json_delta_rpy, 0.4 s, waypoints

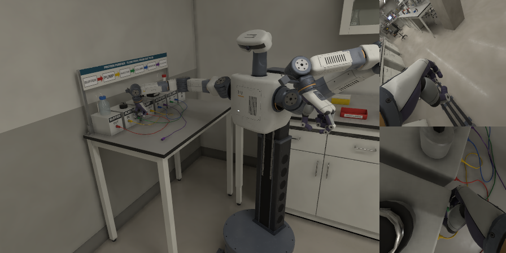R 392 -768 960, 45 -7 -89, -88 -20 -43, 0, tips 13 37 104, 18 58 108, 6 45 62, -10 42 56, -22 41 51. L 301 442 1192, 9 -1 -100, 0 -100 1, 13, tips 17 -27 107, 18 -67 108, 7 -44 74, -10 -40 66, -21 -39 60. Base. Camera 1082 827 1546, -54 -76 -37, -80 60 -6

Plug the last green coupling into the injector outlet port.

{"right": {"position": {"x": -0.3, "y": -0.6, "z": -2.6}, "rotation": {"roll": -2.6, "pitch": -1.2, "yaw": 7.0}, "grip": 0.08, "thumb": {"thumb_x": 1.5, "thumb_y": -7.4, "thumb_z": 0.4}, "index": {"index_x": -0.3, "index_y": 6.7, "index_z": -0.4}, "middle": {"middle_x": 0.0, "middle_y": -1.0, "middle_z": 3.0}, "ring": {"ring_x": 0.0, "ring_y": -1.0, "ring_z": 2.0}, "little": {"little_x": 0.7, "little_y": -0.8, "little_z": 0.7}}, "left": {"position": {"x": 1.6, "y": -3.6, "z": 1.0}, "rotation": {"roll": 0.2, "pitch": 0.1, "yaw": 0.0}, "thumb": {"thumb_x": 0.1, "thumb_y": 0.4, "thumb_z": 0.1}, "index": {"index_x": 0.0, "index_y": 0.1, "index_z": 0.0}, "middle": {"middle_x": 0.0, "middle_y": -0.1, "middle_z": -0.4}, "ring": {"ring_x": -0.1, "ring_y": 0.1, "ring_z": -0.4}, "little": {"little_x": 0.2, "little_y": 0.1, "little_z": 0.0}}, "base": {"forward": 0.2, "left": -0.2, "turn_left": 0.0}}
